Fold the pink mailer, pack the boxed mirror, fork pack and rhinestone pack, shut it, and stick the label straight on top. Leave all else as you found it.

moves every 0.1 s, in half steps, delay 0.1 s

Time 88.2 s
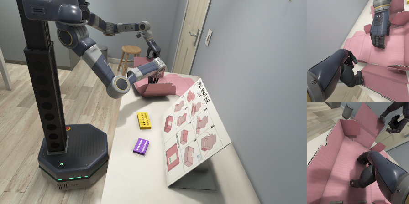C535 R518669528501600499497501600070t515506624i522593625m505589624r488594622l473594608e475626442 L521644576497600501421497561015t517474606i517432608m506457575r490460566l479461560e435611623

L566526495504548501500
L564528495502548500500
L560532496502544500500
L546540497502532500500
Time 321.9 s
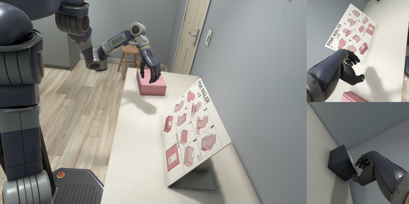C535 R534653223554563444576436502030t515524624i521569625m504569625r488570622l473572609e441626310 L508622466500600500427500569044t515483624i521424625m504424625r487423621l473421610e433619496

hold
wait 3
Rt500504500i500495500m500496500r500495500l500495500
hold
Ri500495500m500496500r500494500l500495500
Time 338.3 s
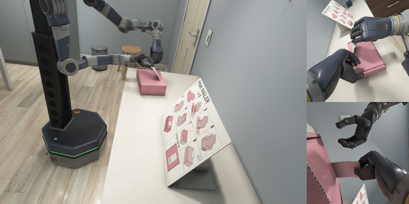C535 R515634533582534454555429544000t515544623i521557625m504552626r488550622l472551609e399633491 L516638565485599501472495596029t515475624i521431625m504430625r487430621l472428610e458603634

R497500497500498500500m500496498
R493510495500496500500
R486522491500496500500
R479532490
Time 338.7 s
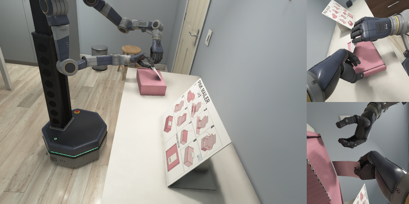C535 R514636532583535456554429545000t515544623i521558625m503552626r488550622l472551609e396633492 L516638565485599501472495596029t515475624i521431625m504430625r487430621l472428610e458603634

R478534493500498500500
R479534497
R479532497
R481530496
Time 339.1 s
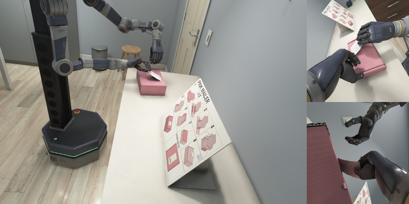C535 R510643531583535457553429546000t515544623i521558626m503552626r488550622l472551609e390634494 L516638564485599501472495596029t515475624i521431625m504430625r487430621l472428610e458603634

R483530496
R487520497
hold
hold
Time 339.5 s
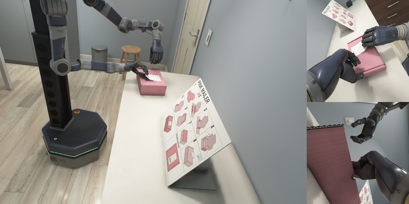C535 R508649530583535457553429546000t515544623i521558626m503552626r488550622l472551609e388634494 L516638564485599501472495596029t515475624i521431625m504430625r487430621l472428610e458603634

hold
hold
hold
R495498497
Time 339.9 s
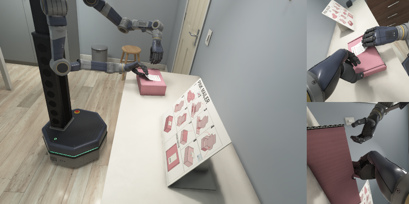C535 R508649530583535457553429546000t515544623i521558626m503552626r488550622l472551609e388634494 L516638564485599501472495596029t515475624i521431625m504430625r487430621l472428610e458603634

hold
hold
R496498499
hold
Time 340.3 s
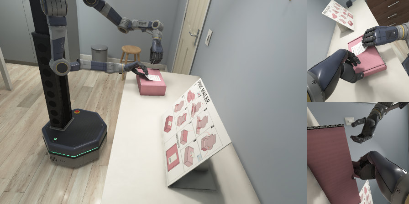C535 R507649530583535457553429546000t515544623i521558626m503552626r488550622l472551609e387634494 L516638565485599501472495596029t515475624i521431625m504430625r487430621l472428610e458603634

L500500498
L505508466499500504500
L512518427498500509500
L516526406496500511500
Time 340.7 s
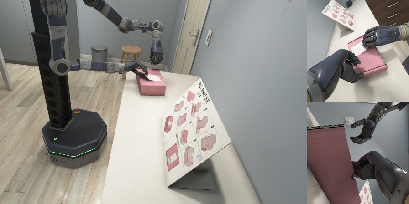C535 R507648530583535457553429546000t515544623i521558626m503552626r488550622l472551609e387634494 L516639562484599500472495596029t515475624i521431625m504431625r487430621l472428610e459602631

L517526402496500511500
L513528413496500511500
L511530430498500509500
L507532457
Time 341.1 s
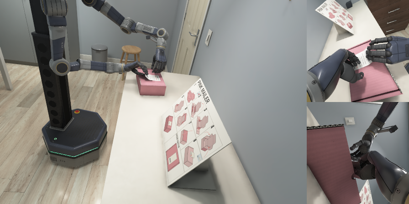C535 R507649530583535457553429546000t515544623i521558626m503553626r488550622l472551609e387634494 L520645541474597498473494596029t515475624i521431625m504430625r487430621l472428610e466597613

L501530485498500500500
L498520498500500498500
Rt499506497i500495498m501496498 L497518503501498496500
Rt499508497i499494498 L495518505506500488500r500497502
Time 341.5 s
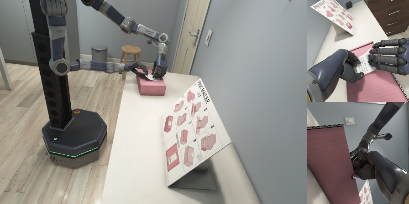C535 R507648530583535457553429546000t515544623i521558626m503552626r488550622l472551609e387634494 L521649535473596497473495596028t515475624i521431625m504433624r488433620l472428610e467595605

Rt499509496i499493497m501495498 L493518506509500477500m500496502r500495503e490522535
Rt499510495 L491516506512500473500m500495502
L489516507512502471500m499495503r499494502
Rt498511495i500494498r500499500 L491516504509502477500m499495502r499496501
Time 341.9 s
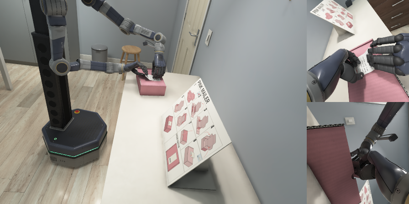C535 R507649530583535457553429546000t516544623i521557625m504552626r488550622l472551609e388634494 L521650535488599501472496596029t515475624i521431625m504433624r488431622l472428610e465599611

L491516506509500484500i500499501r499500500
R496494501 Lr500502499
hold
hold
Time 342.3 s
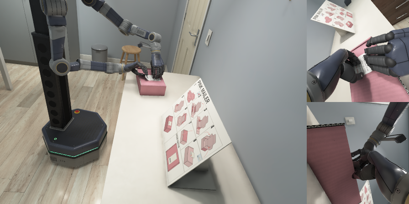C535 R507649530583535457554429546000t516544623i521557625m504553626r488549622l472551609e388634494 L521650535502600504472497596030t515476624i521432625m503429626r487429622l472428610e463602615

R498500500 Li499497501
Lm501500500
hold
Ri500495499m500494497r500499499 Li499497501m501501500
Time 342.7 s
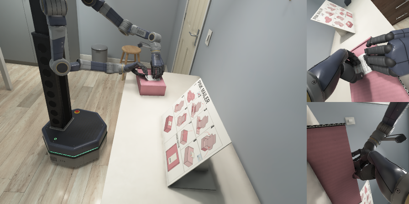C535 R507649530583535457553429546000t516544623i521557625m504553626r488549622l472551609e388634494 L521650535502600504472497596031t515476624i521432625m503428626r487430622l472428610e463602615

Rt498510496i500496499 Li500497502m500501500
R498496500500500500500t499505498i500498499m500497498 Lm500502500
Rt499500500i500500499m501500500r500501501 Li500496502
Rt500499500i500502500m500502500r500502501l500502500
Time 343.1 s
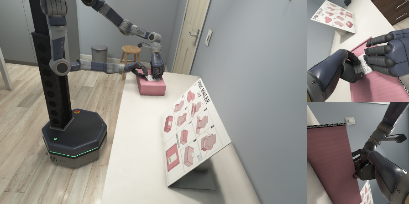C535 R507649530583535457554429546000t516544623i521556625m504553626r488548621l472551609e388634494 L521650535502600504472497596030t515476624i521432626m504430626r487430622l472428610e463602615

Rt499498500i500503500m500503500r500504501l500504500 L497516507
Rt499497499i500505500m500505500r500505500l500505500
R498498498t498492500i500507500m500510500r500510500l500510500 Li500495500
Rt498490500i500504500m500508499
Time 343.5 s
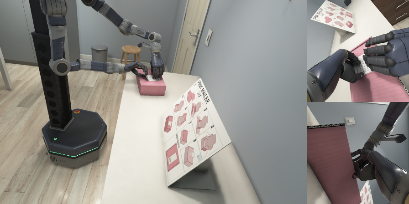C535 R507649530583535457553429546002t517540623i521559625m504556626r488552622l472555609e388634494 L521650535502600504472497596029t515476624i521432626m504431626r487430622l472428610e463602615

Rt497489501i500501501r500508499l500508500 L497516507504500499500
Rt496490501r500505499
Rt495491501
Rt495491501 Li499495501
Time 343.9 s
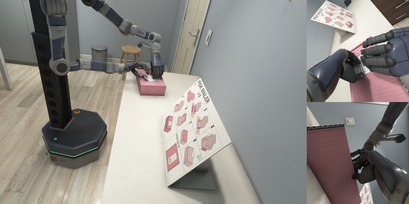C535 R507649530583535457553429546016t518532623i521563626m504564625r488563621l472565609e388634494 L521650535502600504473497596030t515476624i521431625m504431626r487430622l472428610e463602615

Rt494492501
R499500496
R497498497t494493501
R497496497 Lm499500499
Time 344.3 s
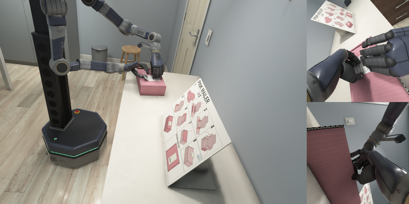C535 R507648530583535457553429546019t516529624i521563626m504564625r488563621l472565609e387634494 L520650535502600504473497596030t515476624i521431625m504431626r487430622l472428610e463602615

Rt494494501
R499496496t494496501
R499496496t494497501
R497496495t494498500 Lm501500501
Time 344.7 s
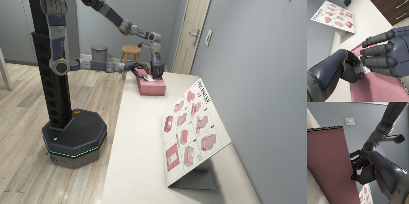C535 R507648531583535457553429546022t515527625i521563626m504564625r488563621l472565609e387634494 L520650535502600504473497596030t515476624i521431625m503431625r487430622l472428610e463602615

R495498495t498501500
Rt503505499
Rt504505499 Li500495501
hold
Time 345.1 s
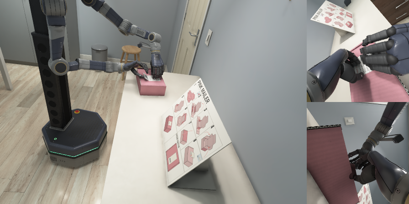C535 R506647530583535457554429546022t512527625i521563626m504564625r488563621l472565609e386634495 L520650535502600504473497596030t515476624i521431625m504431625r487430622l472428610e463602615

hold
hold
Rt501500500
hold
R500502500 Lm499500500
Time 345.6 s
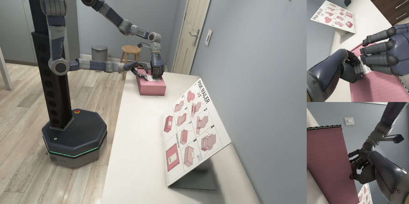C535 R506648530583535457554429546018t515530624i521563626m504564625r488563621l472565609e386634495 L521650535502600504473497596030t515476624i521431625m504431625r487430622l472428610e463602615

hold
Li500495502
R500500500 Lm500499500
hold
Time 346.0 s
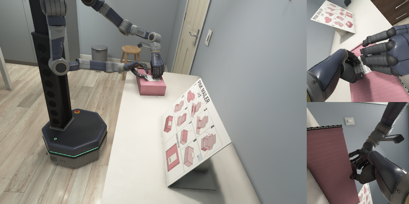C535 R507648530583535457553429546018t515530624i521563626m504564625r488563621l472565609e387634495 L521650535502600504473497596030t515476624i521431626m503431625r487430622l472428610e463602615

R498500498
R489500496
R481498498e486498493 Li500494501m500501500
R474496496e494494473
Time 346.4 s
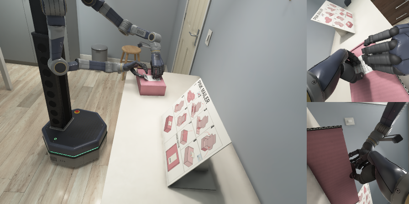C535 R505648530583535457553429546018t515530624i521563626m504564625r488563621l472565609e386634494 L521650535502600504473497596030t515476624i521431626m504430625r487430622l472428610e463602615

R466496493500500498500e503490452 Li500494500
R457494491
R453486490
R449476491i500501500
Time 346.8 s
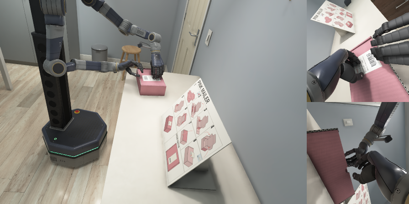C535 R497646528584534457553429546018t515530624i521563626m504564625r488563621l472565609e386632484 L521650535502600504473497596030t515476624i521431625m504431625r487430622l472428610e463602615

R451472493
R470482496 Lm501499500
hold
hold
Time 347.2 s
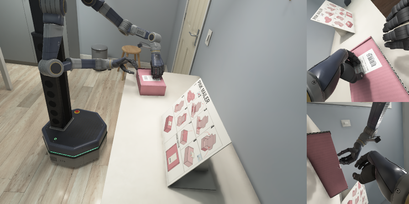C535 R489642527584534457553429546019t515530624i521564626m504564625r488563621l472565609e386628474 L521650535502600504473497596030t515476624i521431625m504431625r487430622l472428610e463602615

hold
R500500500 Li500494502
Lm499500500
R505492476500498500500 L493498506502500510500
R513480442500492502500e493468442 L486474503499498523500
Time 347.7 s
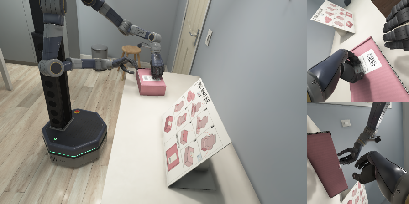C535 R489642527584534457553429546019t515530624i521564626m504564625r488563621l472565609e386628474 L521650535502600504473497596030t515476624i521431625m504431625r487430622l472428610e463602615

R517472420500486500500e491452422 L470468496494498530500i500498500
R515470414500486500500e492444420 L451480493493498530500i500504499
R514468417500486500500e493438426 L447500493494498526500i500505499
R514468419500486500500 L458512497494500520500i500504499
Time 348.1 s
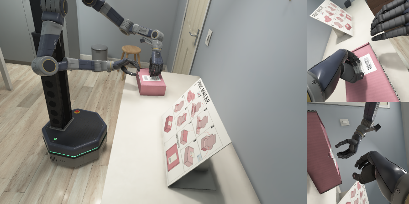C535 R493637511586535464550429550019t515530624i521564626m504564625r488563621l472565609e384619459 L514646534482598500472495596032t515476624i521426626m504431625r487430622l472428610e464601614

R518470418500488498500 L475522499495500513500
R518472418500488498500 L490530500i500501500
R513480440500490500500 L496524501500500500500
R504490474 L497516503503500497500
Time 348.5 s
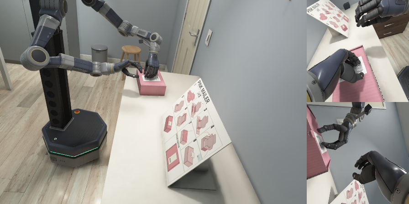C535 R497631493590535473544429555019t515530624i521564626m504564625r488563621l472565609e384603445 L508650533472596496473496596030t515476624i521430625m504431625r488431621l472428610e462604614

R502498498 L493516506506500490500
R501500504500500500500 L491516506508500480500r499496502
L491516506510502473500m500499502
L491516506512502473500m500499502r499496502
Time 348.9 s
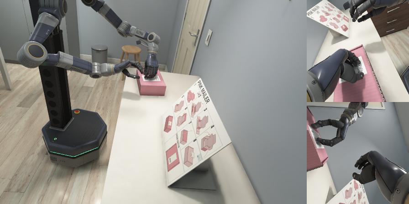C535 R498630490590535475543429556019t515530624i521564626m504564625r488563621l472565609e384599442 L508650533482598498472496596030t515476624i521430626m504431624r488432620l472428610e460606616

L493514506511500477500r500496502
L495514505509500484500m500498502r501500500
L497514507506500490500e499500506
Lr500502499
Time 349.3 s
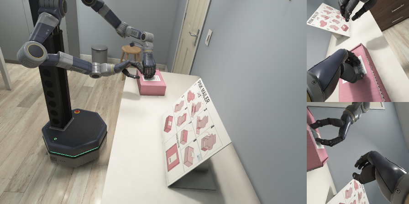C535 R498630490590535475543429556019t515530624i521564626m504564625r488563621l472565609e384599442 L507651532500600504472496596029t515476624i521431625m504432625r487428623l472428610e458608619

hold
Lm500498501
Lm500497501
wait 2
R501500504
hold
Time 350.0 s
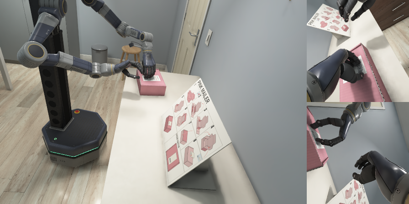C535 R498630490590535475543429556019t515530624i521564626m504564625r488563621l472565609e384599442 L507651532502600504472497596030t515476624i521431625m504431625r487430622l472428610e458607620

hold
L500506508m500497501
L497470515503500503500
R498498502 L496432528501500506500
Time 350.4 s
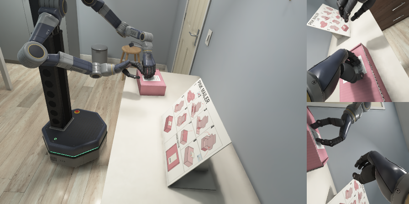C535 R498630490590535475543429556019t515530624i521564626m504564625r488563621l472565609e385599442 L507651533502600504472496596031t515476624i521430626m504430626r487430622l472428610e458607620

L490428556m500501500
L480452584500500502500m500502499e483500561
L475468600e471508570
L476474604
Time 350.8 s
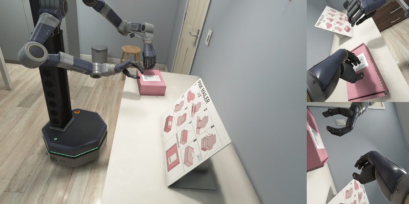C535 R498630490590535475543429556019t515530624i521564626m504564625r488563621l472565609e384599442 L505638544499600505472495596031t515476624i521430626m504429626r487430622l472428610e458606628

L476476604
L478476603
L476476604
L477476597e460502550
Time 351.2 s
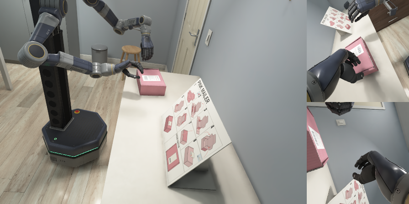C535 R498630490590535475543429556019t515530624i521564626m504564625r488563621l472565609e384599442 L500632569499600505472495596030t515476624i521431626m504430625r487430622l472428610e445610645

L485486559e478496532
L494496520
hold
hold
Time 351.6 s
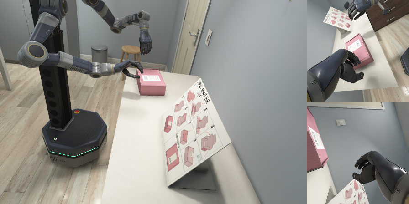C535 R498630491590535475543429556019t515530624i521564626m504564625r488563621l472565609e384599442 L497629580499600505472495596030t515476624i521431626m504430625r487430622l472428610e442610649

E498499
E481489
E454474
E430460
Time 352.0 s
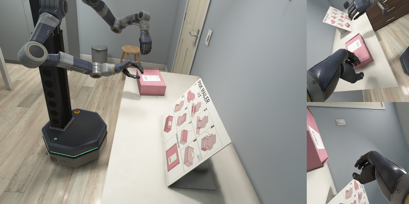C535 R498630490590535475543429556019t515530624i521564626m504564625r488563621l472565609e384599442 L497630580499600505472495596030t515476624i521431626m504430625r487430622l472428610e442610649

E423456
E440465
hold
hold
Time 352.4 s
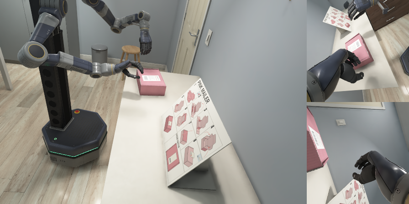C535 R498630490590535475543429556019t515530624i521564626m504564625r488563621l472565609e384599442 L497630580499600505472495596030t515476624i521431626m504430625r487430622l472428610e442610649

hold
hold
hold
hold
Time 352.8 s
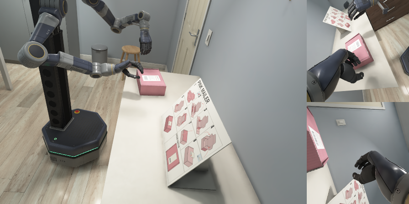C535 R498630491590535475543429556019t515530624i521564626m504564625r488563621l472565609e384599442 L497630580499600505472495596030t515476624i521431626m504430625r487430622l472428610e442610649

hold
hold
hold
hold
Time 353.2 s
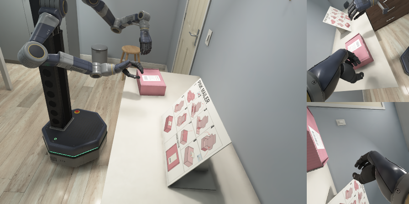C535 R498630491590535475543429556019t515530624i521564626m504564625r488563621l472565609e384599442 L497630580499600505472495596030t515476624i521431626m504430625r487430622l472428610e442610649

hold
hold
hold
hold
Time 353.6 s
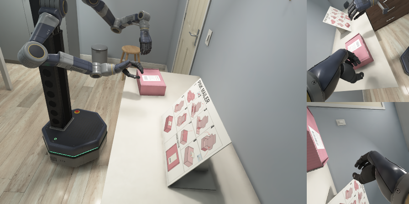C535 R498630491590535475543429556019t515530624i521564626m504564625r488563621l472565609e384599442 L497630580499600505472495596030t515476624i521431626m504430625r487430622l472428610e442610649

done
